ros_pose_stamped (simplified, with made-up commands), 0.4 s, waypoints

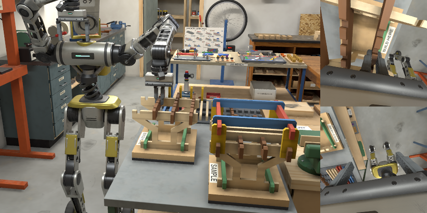R 339 42 452, 0 0 -100, 0 -100 0, 110. L 447 431 212, -1 0 -100, -3 -100 0, 12. Base. Camera 1816 579 661, -94 -10 -32, -11 99 1
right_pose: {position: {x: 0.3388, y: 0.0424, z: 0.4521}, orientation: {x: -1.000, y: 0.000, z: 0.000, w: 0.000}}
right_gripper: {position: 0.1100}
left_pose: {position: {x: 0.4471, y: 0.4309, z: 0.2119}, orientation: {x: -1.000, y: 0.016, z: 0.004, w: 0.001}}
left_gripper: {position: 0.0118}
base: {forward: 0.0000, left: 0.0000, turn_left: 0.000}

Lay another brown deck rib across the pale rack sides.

right_pose: {position: {x: 0.3392, y: 0.0426, z: 0.4519}, orientation: {x: -1.000, y: 0.000, z: 0.000, w: 0.000}}
left_pose: {position: {x: 0.4469, y: 0.4305, z: 0.2018}, orientation: {x: -1.000, y: 0.017, z: 0.005, w: 0.000}}
left_gripper: {position: 0.0004}
